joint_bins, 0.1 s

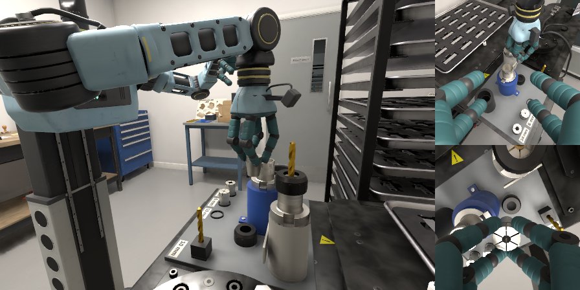R joints 80 15 -71 71 -104 103 -7, 544 -60 200, -1 0 -100, -50 -87 1, 10, tips 19 -14 130, 19 12 130, -19 5 130, -19 -6 130. L joints 51 69 -28 125 101 -63 82, 469 150 367, 44 -70 -57, -85 -53 0, 49, tips 19 32 131, 19 -33 131, -19 -33 131, -19 32 131. Torso joints 786. Base. Camera 626 -464 325, -35 91 -24, 94 35 -4

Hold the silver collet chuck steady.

133 116 128 111 128 128 125 0 128 128 128 128 128 128 128 128 128 128 128 128 128 128 128 128 128 128 128 111 128 128 128 128 128 128 128 128 128 128 128 128 128 128 128 128
